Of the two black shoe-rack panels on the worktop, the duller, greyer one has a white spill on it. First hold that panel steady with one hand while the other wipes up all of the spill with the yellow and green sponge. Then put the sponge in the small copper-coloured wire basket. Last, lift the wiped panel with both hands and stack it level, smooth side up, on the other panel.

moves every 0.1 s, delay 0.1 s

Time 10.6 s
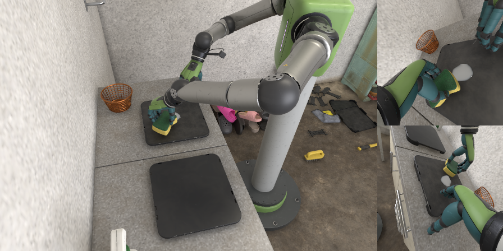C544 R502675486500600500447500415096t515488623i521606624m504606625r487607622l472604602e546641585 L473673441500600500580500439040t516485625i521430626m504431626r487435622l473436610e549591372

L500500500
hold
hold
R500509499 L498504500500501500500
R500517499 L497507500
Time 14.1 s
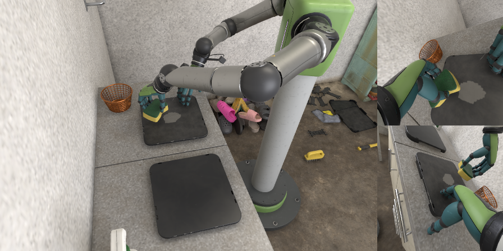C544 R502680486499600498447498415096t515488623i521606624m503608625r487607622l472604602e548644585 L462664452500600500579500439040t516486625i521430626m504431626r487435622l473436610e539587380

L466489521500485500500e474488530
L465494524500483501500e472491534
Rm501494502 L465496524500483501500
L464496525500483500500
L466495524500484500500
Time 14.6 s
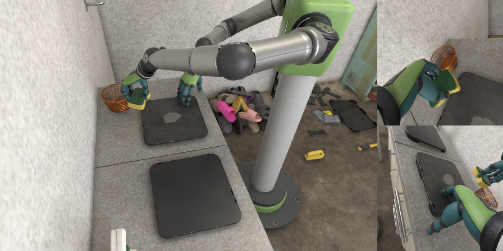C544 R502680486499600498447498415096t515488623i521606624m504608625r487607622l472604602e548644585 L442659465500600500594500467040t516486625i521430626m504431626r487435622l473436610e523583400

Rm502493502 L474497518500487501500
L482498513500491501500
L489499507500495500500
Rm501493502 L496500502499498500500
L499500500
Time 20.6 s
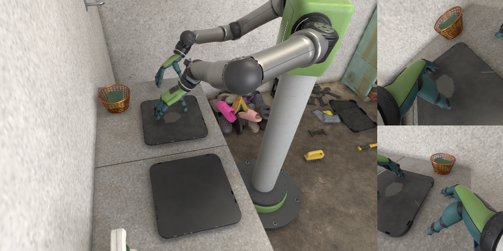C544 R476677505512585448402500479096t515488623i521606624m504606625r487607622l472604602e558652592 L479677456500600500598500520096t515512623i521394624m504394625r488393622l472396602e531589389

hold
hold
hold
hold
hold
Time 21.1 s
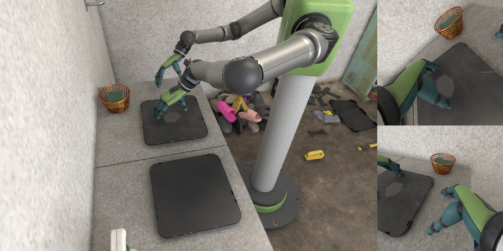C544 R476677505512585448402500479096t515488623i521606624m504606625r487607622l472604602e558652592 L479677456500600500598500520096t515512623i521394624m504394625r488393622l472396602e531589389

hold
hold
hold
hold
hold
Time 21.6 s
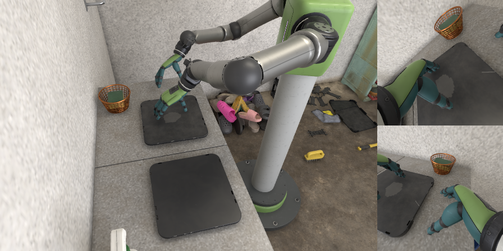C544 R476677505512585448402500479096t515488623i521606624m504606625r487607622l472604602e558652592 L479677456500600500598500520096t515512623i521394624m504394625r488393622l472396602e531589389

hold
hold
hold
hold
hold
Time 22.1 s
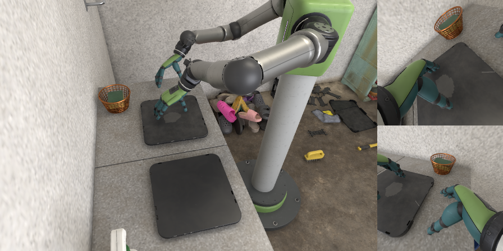C544 R476677505512585448402500479096t515488623i521606624m504606625r487607622l472604602e558652592 L479677456500600500598500520096t515512623i521394624m504394625r488393622l472396602e531589389

hold
hold
hold
hold
hold
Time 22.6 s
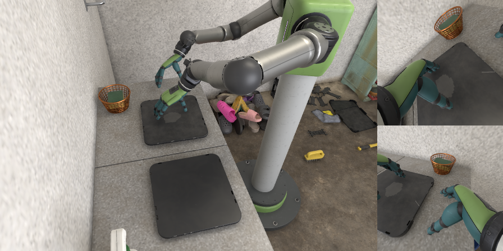C544 R476677505512585448402500479096t515488623i521606624m504606625r487607622l472604602e558652592 L479677456500600500598500520096t515512623i521394624m504394625r488393622l472396602e531589389

hold
hold
hold
hold
hold
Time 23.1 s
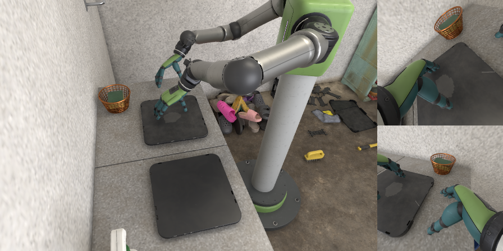C544 R476677505512585448402500479096t515488623i521606624m504606625r487607622l472604602e558652592 L479677456500600500598500520096t515512623i521394624m504394625r488393622l472396602e531589389

L500501500
L501508499
L502515498
L501516499
L500513501
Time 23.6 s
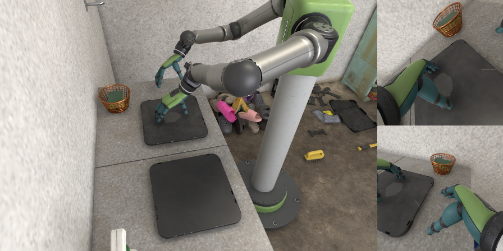C544 R476677505512585448402500479096t515488623i521606624m504606625r487607622l472604602e558652592 L479680456500600500598500520096t515512623i521394624m504394625r488393622l472396602e530591389

L500511507
L498510513
L497509518
L498509518m502502502
L499509517
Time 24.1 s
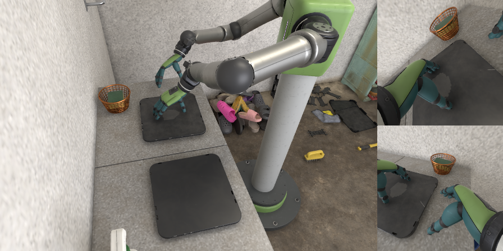C544 R476676505512585448402500479096t515488623i521606624m504606625r487607622l472604602e557652592 L478681462498600500598502521096t514512623i521394624m503392624r488393622l472396602e527592394

L499507515t503500500m503503502
L500497509m503504502
L503486500
L505483481e514488481
L508489465t499500500m499499499e523491469
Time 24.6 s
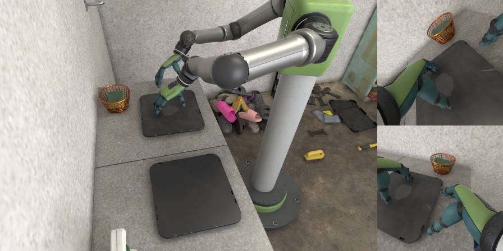C544 R476677505512585448402500479096t515488623i521606624m504606625r487607622l472604602e558652592 L478677465500600500598500520096t516512623i521394624m506395626r488393622l472396602e524591397

L510496456e531499462
L511499453500500500500e538509458
L511500452e541511460
L511501452500499500500e543509465
L511501452e546511467
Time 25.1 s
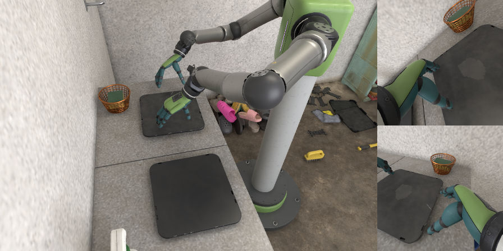C544 R476677505512585448402500479096t515488623i521606624m504606625r487607622l472604602e557652592 L483675441500600500598500521096t515512623i521394624m504394625r488393622l472396602e542591377

L511501451
L511501451
L511501452
L511501452
L511500451
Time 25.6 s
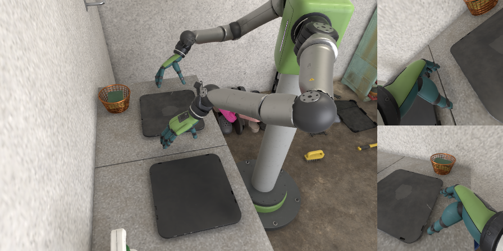C544 R476677505512585448402500479096t515488623i521606624m504606625r487607622l472604602e558652592 L489676414500600500598500521096t515512623i521394624m504394625r488393622l472396602e568596363

L511500452500499500500
L511501453
L511501453
L511501451e536507498
L511501453
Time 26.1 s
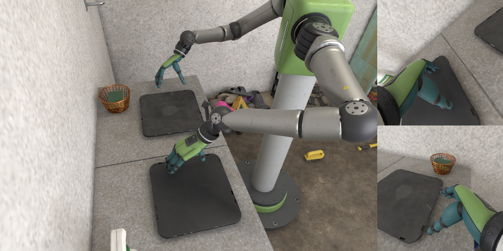C544 R476677505512585448402500479096t515488623i521606624m504606625r487607622l472604602e558652592 L496676388500600500598500522096t515512623i521394624m504394625r488393622l472396602e591599358

L511500455
L509500463
L506500475
L503501486499499500500
L501500495
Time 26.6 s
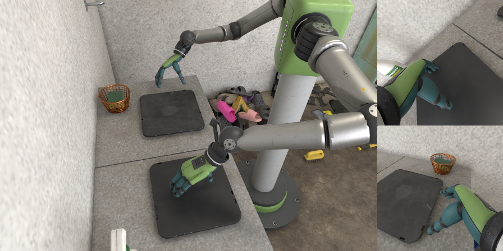C544 R476677505512585448402500479096t515488623i521606624m504606625r487607622l472604602e558652592 L500677368500600500597500523096t515512623i521394624m504394625r488393622l472396602e604600358

hold
hold
hold
hold
hold
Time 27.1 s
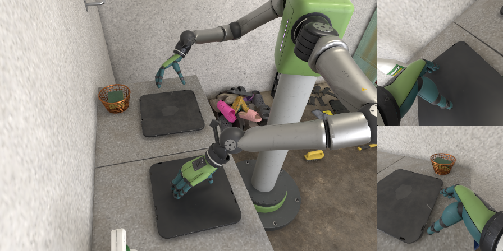C544 R476677505512585448402500479096t515488623i521606624m504606625r487607622l472604602e558652592 L500676368500600500597500523096t515512623i521394624m504394625r488393622l472396602e604600358

hold
hold
hold
hold
hold
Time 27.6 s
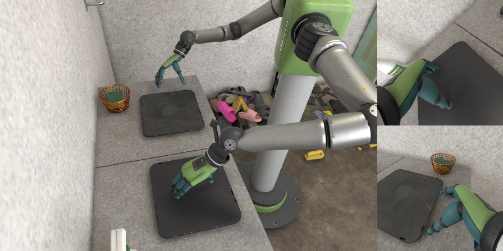C544 R476677505512585448402500479096t515488623i521606624m504606625r487607622l472604602e557652592 L500676368500600500597500523096t515512623i521394624m504394625r488393622l472396602e604600358

hold
hold
hold
hold
hold
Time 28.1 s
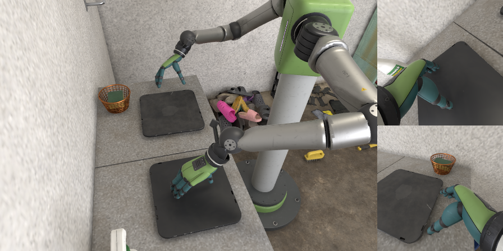C544 R476677505512585448402500479096t515488623i521606624m504606625r487607622l472604602e557652592 L500676368500600500597500523096t515512623i521394624m504394625r488393622l472396602e604600358

hold
hold
hold
hold
hold
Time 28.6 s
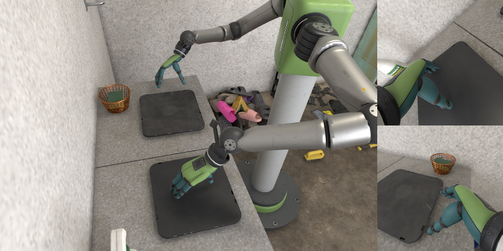C544 R476677505512585448402500479096t515488623i521606624m504606625r487607622l472604602e558652592 L500676368500600500597500523096t515512623i521394624m504394625r488393622l472396602e604600358

hold
hold
hold
hold
hold
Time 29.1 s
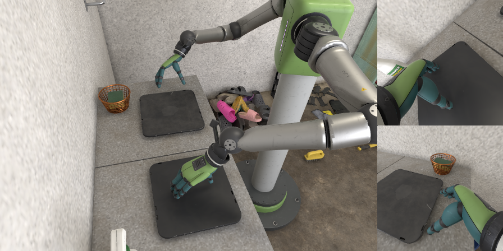C544 R476677505512585448402500479096t515488623i521606624m504606625r487607622l472604602e558652592 L500676368500600500597500523096t515512623i521394624m504394625r488393622l472396602e604600358

hold
hold
hold
hold
hold
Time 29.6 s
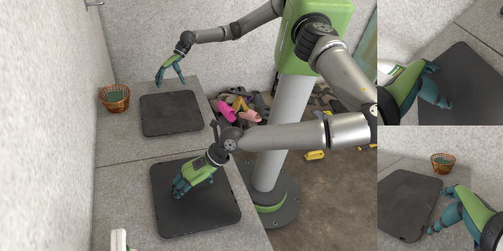C544 R476677505512585448402500479096t515488623i521606624m504606625r487607622l472604602e558652592 L500676368500600500597500523096t515512623i521394624m504394625r488393622l472396602e604600358

hold
L499502500
L498508500
L498514500
L499515500e494503500
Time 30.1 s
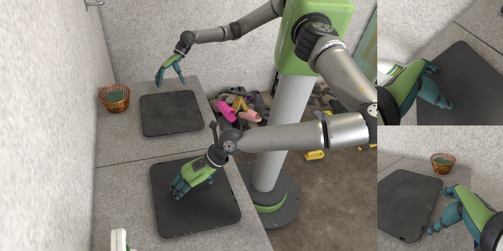C544 R476677505512585448402500479096t515488623i521606624m504606625r487607622l472604602e557652592 L500679368500600500597500523096t515512623i521394624m504394625r488393622l472396602e603600358

L499512501
L499510508
L498509517m500499501
L497509522m501500502
L497509522m501500502
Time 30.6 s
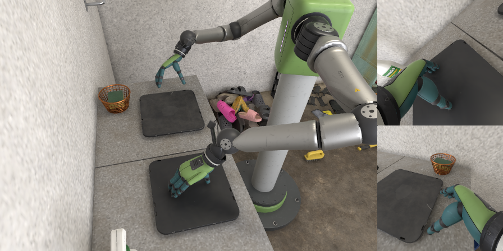C544 R476676505512585448402500479096t515488623i521606624m504606625r487607622l472604602e557652592 L498681373498600499597502523096t513512622i521394624m503393624r488393622l472396602e600601358

L497509522t503500500
L498509523t504501500
L498509523m502501502
L497509522t504501500m502502502
L497509521t504500500
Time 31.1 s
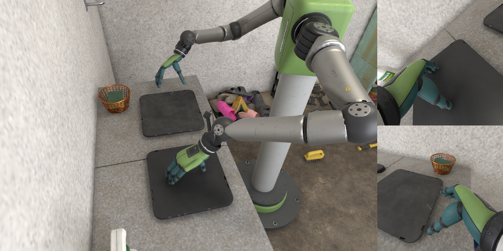C544 R476676505512585448402500479096t515488623i521606624m504606625r487607622l472604602e558652592 L495681384498600499597502523096t514512623i521394624m503391625r488393622l472396602e594600358

L498507520
L501496514t504499500m502504502
L501485509t503498500m502505501
L499484521502501499500t499499501m500502500
L497492537503502500500t497501501m499499499
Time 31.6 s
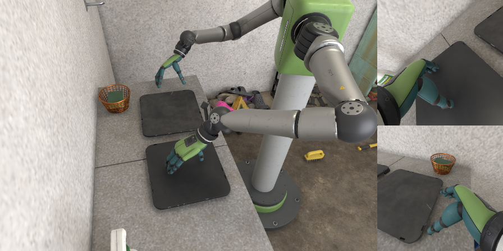C544 R476676505512585448402500479096t515488623i521606624m504606625r487607622l472604602e557652592 L494676395499600500597501523096t518510623i521394624m505395626r488393622l472396602e588599358

L496500546503502500500t497502500
L496503548503501500500
L495503549503501500500
L495503547502501500500
L497502538502501501500
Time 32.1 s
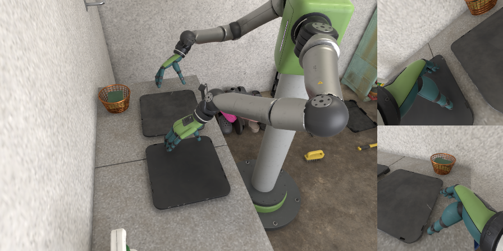C544 R476677505512585448402500479096t515488623i521606624m504606625r487607622l472604602e557652592 L492677420499600505598500520096t515512623i521394624m504394626r488393622l472396602e570597362

L498502527502501501500
L499501514
hold
hold
hold
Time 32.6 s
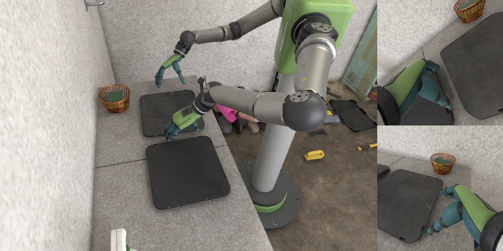C544 R476677505512585448402500479096t515488623i521606624m504606625r487607622l472604602e557652592 L491678428498600507598500519096t515512623i521394624m504394626r488393622l472396602e564597364

Rm500499500
Ri498500500m500485500r500492501l500499501
Ri496500500m500453485r500462496l502480507
Ri495500500m501446465r502438471l505448498
Rm502460454r502448450l507438471
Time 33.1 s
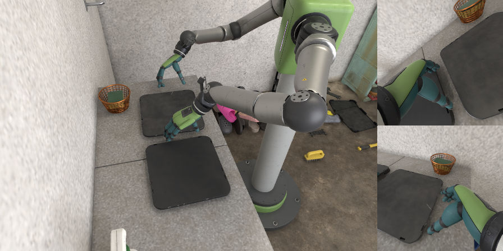C544 R476677505512585448402500479080t515488623i517606624m504560609r487564615l474578609e557652592 L491678428498600507598500519096t515512623i521394624m504394626r488393622l472396602e564597364

Ri498500500m502484465r503476452l505461452
Rr501496474l502488463
Rl500501484
Rr500500498
Rr500500499l501500498 Lm500501500
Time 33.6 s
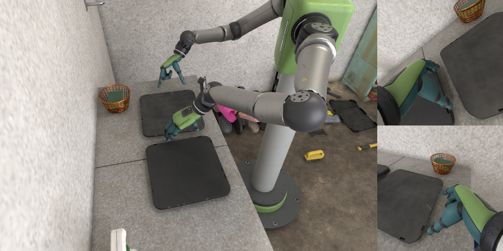C544 R476677505512585448402500479072t515488623i515605624m506544574r490540567l478539562e558652592 L491678428498600507598500519096t515512623i521394624m504394626r488393622l472396602e564597364

Rl500500498 Li498500500m500517499r500508501l500501501
Li496500500m500546486r500539496l502520507
Li495500500m501556461r502563470l506552498
Lm502539454r502552450l507562471
Li498500500m502515466r502524452l504539454
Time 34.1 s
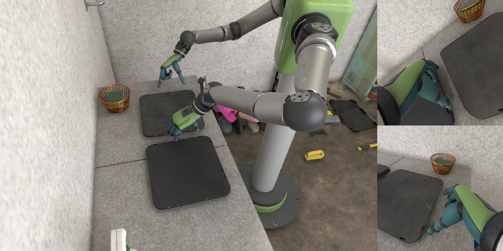C544 R476677505512585448402500479072t515488623i515606624m506544574r490540566l478539559e557652592 L491678428498600507598500519073t515512623i516395624m505453589r489457592l477450599e564597364

hold
Lm500501495l501500486
Lr501500498
R501505499499501500500 L500505501l501500498
R501514498497502500500 L501513503
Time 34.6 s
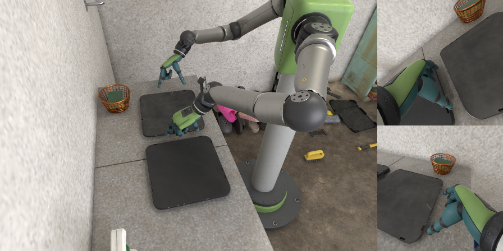C544 R476677505511584447402500479072t515488623i515606624m506544574r490540566l478539559e558652591 L491678428498600507598500519072t515512623i515394624m506456574r490460567l479462563e563597365

R501519498497502500500 L501518503l500500498
R501518497 L500517503l500500498e489500505
R501514497 L500514503
R500510498 L499509502
R500505499 L500505501l500500499
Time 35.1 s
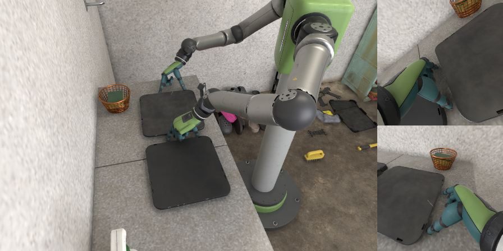C544 R477686503511583445402500481072t515488623i515606624m506544574r490540566l478539559e561656590 L491686430498600507598500519073t515513623i515394624m506456574r491460567l479461561e559598367

L500503500
hold
hold
R500501496 L500500504t501498501
R501501493 L499498509
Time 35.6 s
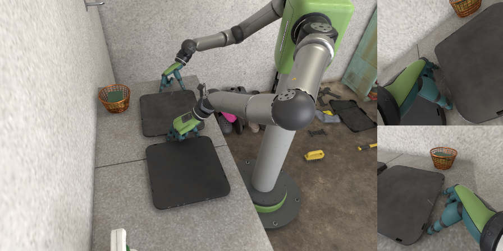C544 R477686503510583445402500481072t515488623i515606624m506544574r490540566l478539559e561656589 L491686430499600507598500519073t514513623i515394624m506456574r491460567l479461560e558598367

R502501490 L498499511
R502500490 L498499510
R502500492 L499499507
R501498494t504502501 L499497505t506499501
R502491495t506503501 L500489504
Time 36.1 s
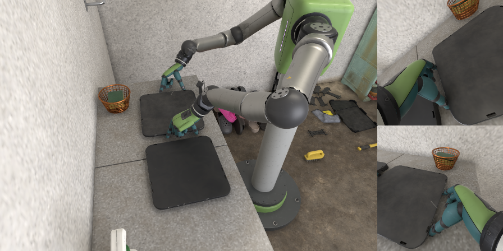C544 R477685500511583446402500481073t510486622i513606623m506544574r490540566l478539559e560656588 L490686433499600506598500520071t510512623i513394623m506456574r491460567l479461560e555598369

R502482495t507503502i503500501 L500480504t509500501i504501501
R501476495t509502502i504499501 L500475504t510501501
R501475495t510503502 L499475504t510501500
R501482495t512503502i505499501 L500483504t510501501i504501501
R501490495 L500491505t511500501
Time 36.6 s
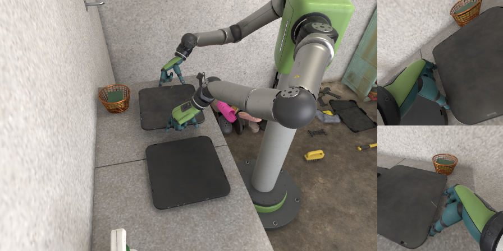C544 R477676500511583446402500481073t510487622i513606623m506544574r490540566l478539559e558654589 L490675433498600506598500520072t512512623i514394623m506456574r491460567l479461560e559596366

Rt513503502i505499501 L499495504t511500501i504501501
R502497494t513504502 Lt512500500i505501501
Rt514504502i505499501 Lt512500500
R502498493499500500500 Lt512501500
Rt514505502 Lt512501500
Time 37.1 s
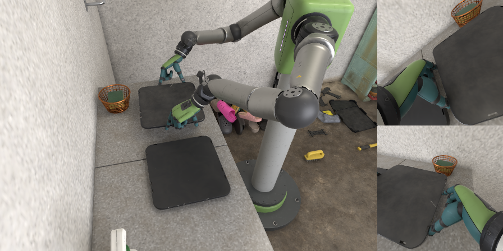C544 R477675501511583446402500481073t512487622i515606624m506544574r490540566l478539559e557653589 L490674433498600506598500520071t513511623i515395624m506456574r491460567l479461560e560596366

Rt514505502 L500498506t513501500
R502499491t514505502 L500498504
R504499482t515505502 L502498495i504500500
R507498470t515506502 L505498483t513501500
R509498458499499500500t516506502e492503477 L509498471t514501500
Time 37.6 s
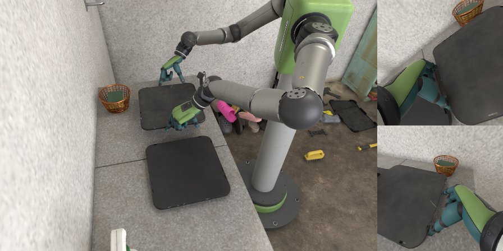C544 R477675498511583446402501481073t513486622i515606624m506544574r490540566l478539559e557653588 L491674430498600506598500520072t514513623i515395624m506456574r491460567l479461560e562596365

R510499450e490503471 L511498464501499500500
R511499446t516507502 L512499460t514499501
R511499445499500501500 L512499460t514498501i505497500
R511498444t517508502 L512499459500499500500
R511498444498500501500 L511499458t514498501e540506496
